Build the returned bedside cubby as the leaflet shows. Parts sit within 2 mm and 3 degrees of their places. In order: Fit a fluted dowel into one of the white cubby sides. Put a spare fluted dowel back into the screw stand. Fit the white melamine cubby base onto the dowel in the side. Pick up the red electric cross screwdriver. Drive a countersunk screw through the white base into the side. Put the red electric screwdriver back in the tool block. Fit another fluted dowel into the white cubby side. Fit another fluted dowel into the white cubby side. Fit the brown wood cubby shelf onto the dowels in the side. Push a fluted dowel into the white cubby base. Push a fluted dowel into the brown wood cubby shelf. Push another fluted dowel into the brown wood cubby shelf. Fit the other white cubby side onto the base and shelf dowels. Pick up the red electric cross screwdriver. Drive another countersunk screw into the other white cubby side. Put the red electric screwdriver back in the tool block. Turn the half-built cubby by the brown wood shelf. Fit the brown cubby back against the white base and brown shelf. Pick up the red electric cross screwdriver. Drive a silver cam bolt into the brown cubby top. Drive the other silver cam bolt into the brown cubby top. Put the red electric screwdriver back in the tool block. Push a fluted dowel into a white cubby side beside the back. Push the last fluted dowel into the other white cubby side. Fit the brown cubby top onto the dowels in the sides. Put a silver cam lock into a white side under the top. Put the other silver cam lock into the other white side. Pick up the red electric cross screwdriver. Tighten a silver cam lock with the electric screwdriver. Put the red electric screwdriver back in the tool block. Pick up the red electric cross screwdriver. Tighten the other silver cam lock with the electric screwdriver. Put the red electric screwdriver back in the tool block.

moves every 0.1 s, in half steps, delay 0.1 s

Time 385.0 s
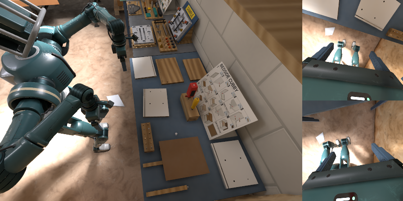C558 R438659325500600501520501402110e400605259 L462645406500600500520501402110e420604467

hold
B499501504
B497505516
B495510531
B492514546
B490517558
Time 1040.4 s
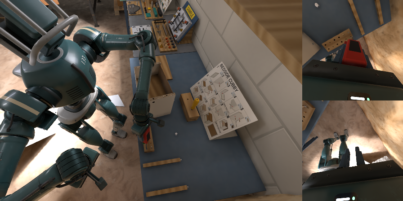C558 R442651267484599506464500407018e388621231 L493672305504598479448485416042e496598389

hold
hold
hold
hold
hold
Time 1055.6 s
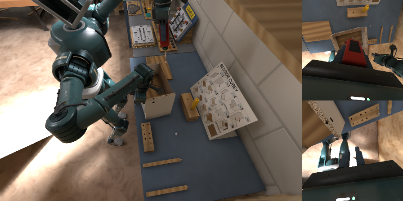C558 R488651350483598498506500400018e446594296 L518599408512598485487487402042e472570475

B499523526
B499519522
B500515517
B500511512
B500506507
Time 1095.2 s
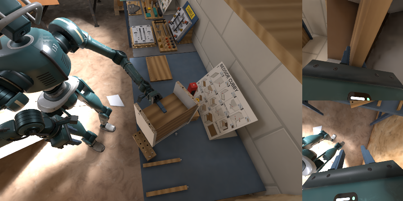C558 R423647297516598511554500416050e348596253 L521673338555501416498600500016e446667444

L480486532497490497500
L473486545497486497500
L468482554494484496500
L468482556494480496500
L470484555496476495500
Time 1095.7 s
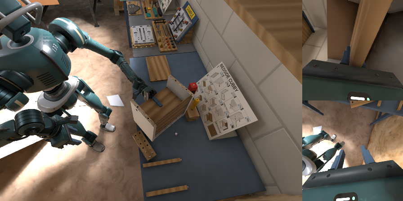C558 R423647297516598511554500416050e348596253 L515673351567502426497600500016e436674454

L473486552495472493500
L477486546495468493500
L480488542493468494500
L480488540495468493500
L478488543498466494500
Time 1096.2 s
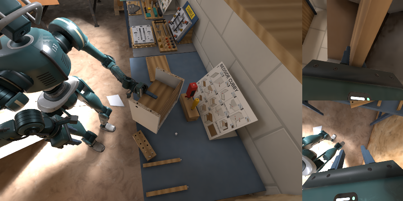C558 R423647297516598511554500416050e348596253 L509674364587501451499600500016e417687450

L478486543498466494500
L478486543495466493500
L476488542497466493500
L474488543498466494500
L476488542498466494500
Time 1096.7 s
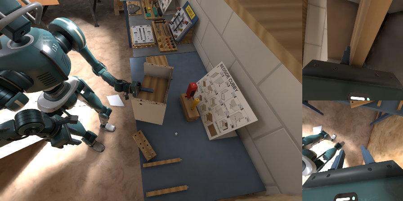C558 R423647297516598511554500416050e348596253 L504675378599501488499600499016e401693439

L478488541500468494500
L476492537500470494500
L478498530500474494500
L483508522500482494500
L488516513501490493500
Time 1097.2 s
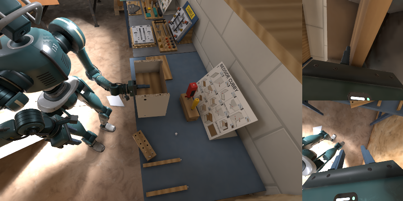C558 R423647297517598511554500416050e348596253 L499678387599501512499600499016e393694431

L492518507501494493500
L494514502500498496500
L497508499
L497498499
hold
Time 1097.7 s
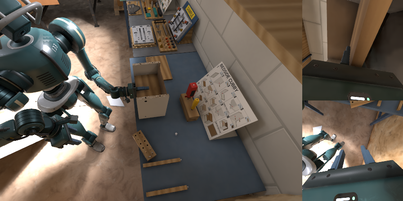C558 R423647297516598511554500416050e348596253 L499684388599501515499600499016e392695432

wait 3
L498490501
L498494501
L498500501501500493500
L498504501
L498508501502500495500
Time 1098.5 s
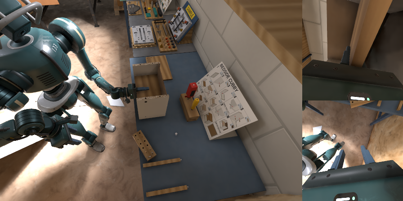C558 R423647297516598511554500416050e348596253 L499686388599500515500600499016e392695432

L498506501
L498502501504500494500
L498498501
hold
hold
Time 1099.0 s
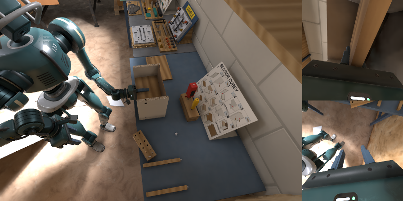C558 R422647297517598511554500416050e348596253 L499688388599500515500600500016e392694433

hold
L498504501505500496524
hold
hold
hold
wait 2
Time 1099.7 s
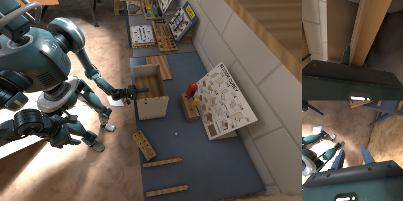C558 R422647297517598511554500416050e348596253 L499688388599500515500600500017e392694433

L498504501
hold
hold
hold
Le513500512
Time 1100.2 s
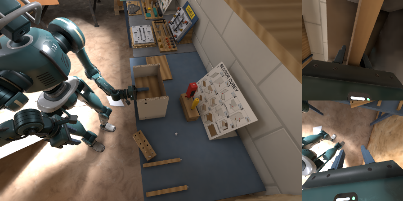C558 R422647297517598511554500416050e348596253 L499689388599498515502600502040e392695433

Le533496530
Le549492541
Le556490542
Le559486539
Le552484533
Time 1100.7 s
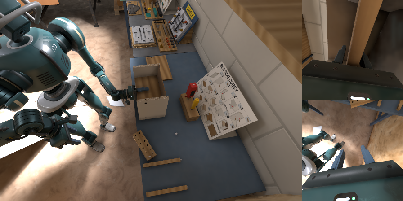C558 R422647297517598511554500416050e348596253 L498689388599498515502600502040e404692443

hold
L494502500
L477500496
L458500493
L434502490e470506506
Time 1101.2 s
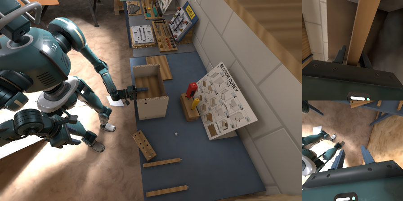C558 R422647297517598511554500416050e348596253 L495689387599498514502600502040e405692446

L418502488
L413502487
L420502489
L441502491
L465502494e470504495
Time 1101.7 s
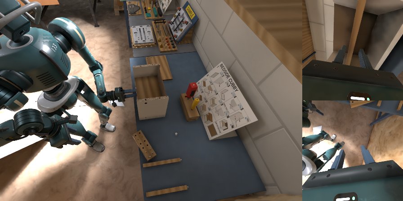C558 R422647297517598511554500416050e348596253 L474689384599498514502600501040e394693447

L486500497e481502495
Le493502499
L501500502
hold
hold
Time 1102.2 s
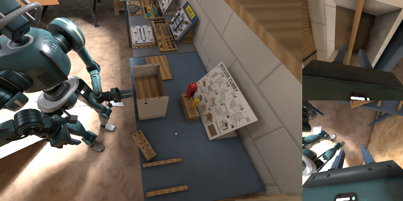C558 R422647297517598511554500416050e348596253 L471689384599498515502600502040e391694446

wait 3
L502504499
L502506499
L502506499
hold
hold
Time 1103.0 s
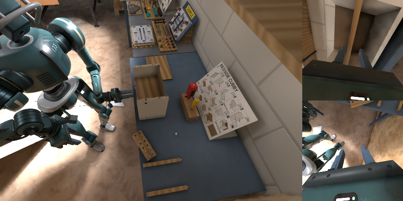C558 R422647297517598511554500416050e348596253 L472690384599498515502600502040e392694446

L500492500
L500482500
L500462500
L500440500
L502420499496500501500
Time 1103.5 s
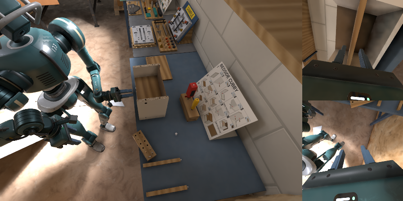C558 R422647297517598511554500416050e348596253 L472684384599498515502600502040e392694445

L504412500491500504500e513502478
L511422500480498508500e525500471
L520438501469498514500e523500461
L526452500458498519500
L528462500451498522500e514500443
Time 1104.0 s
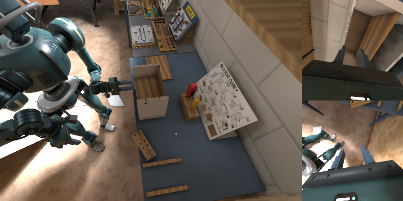C558 R422647297517598511554500416050e348596253 L475665384598509515493598483040e396694436

L528466500449498523500e525496445
L527466498447498523500e537490447
L529468497447498523500e535486443
L529466497448498525500e539482441
L527466498448498525500e548478447
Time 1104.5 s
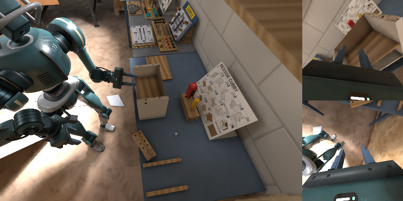C558 R422647297517598511554500416050e348596253 L483656384593536506475575438040e405691420

L529464497447498523500e555474454
L528464495449498523500e546470447
L528462495449498523500e535464437
L526464494449498524500e535462443
L524466495453498523500e544464465
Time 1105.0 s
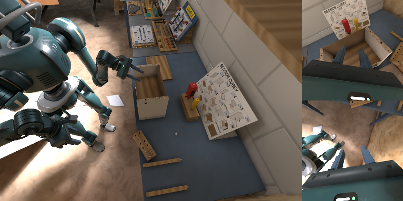C558 R422647297517598511554500416050e348596253 L491646383583554485465530411040e417682406

L520472496462498517500e539472478
L514480499472498511500e529480491
L508488499485498506500e521490504
L503494501494500502500e516496513
L501500502498500501500e508500510
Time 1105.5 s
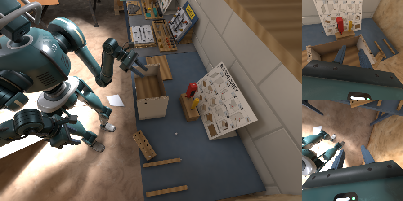C558 R422647297517598511554500416050e348596253 L495640382577557471464500407040e425678404

L500500500
hold
hold
R500498500 L500498500
R500490500e500488500 L500490500e500488500
R500476500e500474500 L500476500e498474501
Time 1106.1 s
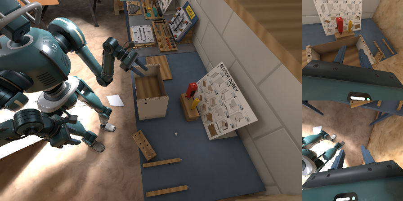C558 R422645297517598511554500416050e348595253 L495639382576557470464500407040e425677405

R500466500e500464500 L500464500e498464501
R500466500e500466500 L500466500e498466501
R500478500e500478500 L500480500e498478501
hold
hold
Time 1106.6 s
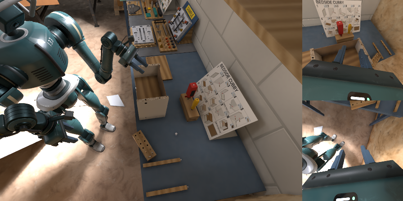C558 R422640297517598511554500416050e348588253 L495633382576557470464500407040e425670405

hold
R500500500
hold
B501501502
B504504507
B507509516
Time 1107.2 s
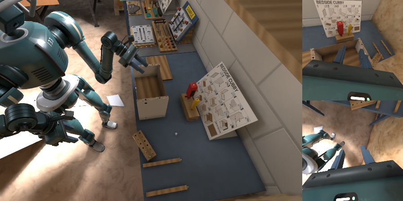C558 R423640298517598511555500416050e350589254 L495633383577557471465500406040e425670406

B511515525
B514520532
B517524539
B519527546
B522531551
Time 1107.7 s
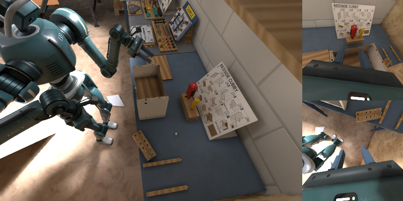C558 R446640316515598513565500424050e378589262 L506633409580557481477500403040e433670422

B524534556
B525536559
L501500502 B525537562
B526538563
B526539564
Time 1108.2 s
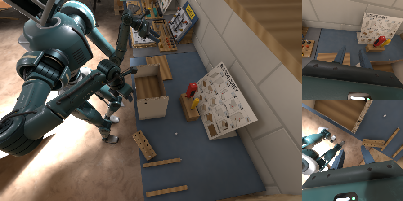C558 R481640357511598516582500442050e425588285 L516633462582557502502500400040e442670453

B526539563
B525537561
B524534557
B522532553
B520529548
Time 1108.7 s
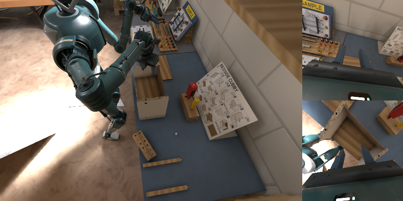C558 R501640395508598518592500460050e464588317 L515633506580557518522500402040e444670486

B517525542
B515521535
B512516528
B509511520
B505506511
